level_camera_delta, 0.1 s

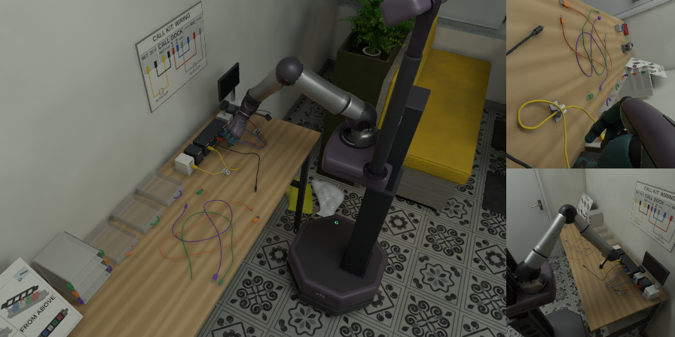R -100 1180 1313, -50 86 8, -18 -2 -98, 10, tips 15 29 124, 15 65 125, 6 44 74, -10 40 66, -22 39 60. Base. Camera 2112, 0 72 70, 100 0 0

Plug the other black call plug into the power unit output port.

R516503475500474500501t500500500i500500500m500500500r500500499l500500500
